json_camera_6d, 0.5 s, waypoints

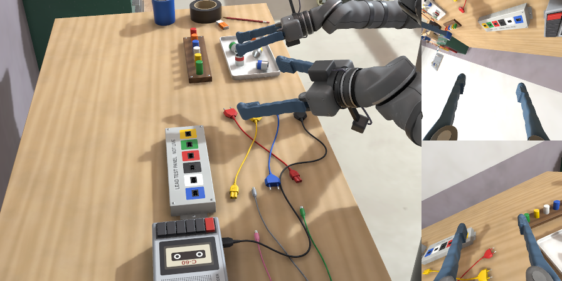R 81 -261 1550, -95 27 16, 5 -39 92, 124. L 98 -97 1045, -73 -7 68, -54 66 -52, 124. Camera 883, -4 -81 -59
{"right": {"position": [0.081, -0.261, 1.550], "rotation": [-0.312, -0.879, -0.361, 0.045, -0.393, 0.919], "gripper": 0.124}, "left": {"position": [0.098, -0.097, 1.045], "rotation": [0.413, 0.746, 0.522, -0.543, 0.662, -0.516], "gripper": 0.124}}

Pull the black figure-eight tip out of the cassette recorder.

{"right": {"position": [0.081, -0.260, 1.550], "rotation": [-0.312, -0.879, -0.360, 0.044, -0.392, 0.919], "gripper": 0.124}, "left": {"position": [0.055, -0.044, 1.050], "rotation": [0.650, 0.076, 0.756, 0.065, 0.986, -0.155], "gripper": 0.124}}
